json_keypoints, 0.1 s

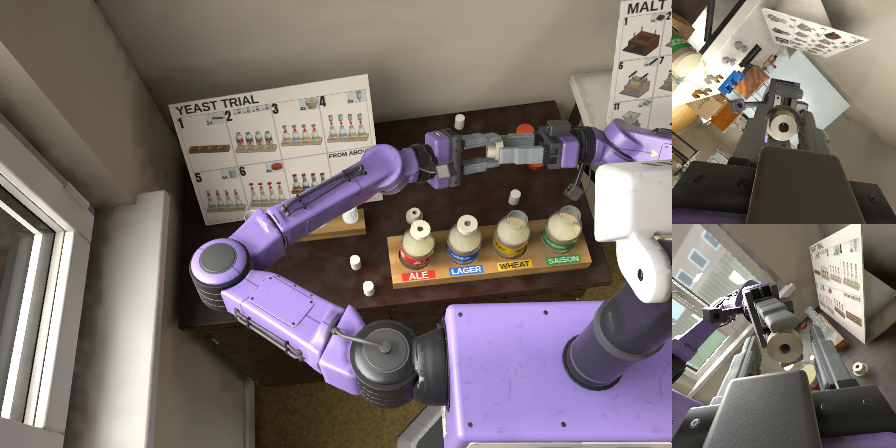R 491 28 276, 0 100 1, 82 0 -58, 56. L 490 47 274, 28 -94 -20, 57 0 82, 36. Base. Camera -134 226 1193, 46 10 -88, 1 -99 -11
{"right": {"points": [490.3, -92.0, 274.3, 459.6, 27.9, 297.4, 521.6, 28.2, 253.8]}, "left": {"points": [457.1, 160.3, 297.6, 506.4, 47.3, 297.0, 474.6, 47.5, 251.1]}, "base": [0.0, 0.0, 0.000]}

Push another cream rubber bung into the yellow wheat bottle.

{"right": {"points": [490.4, -92.1, 274.2, 474.5, 27.9, 286.8, 506.9, 28.0, 264.0]}, "left": {"points": [457.1, 160.2, 297.7, 503.7, 47.3, 293.1, 477.3, 47.5, 255.0]}}
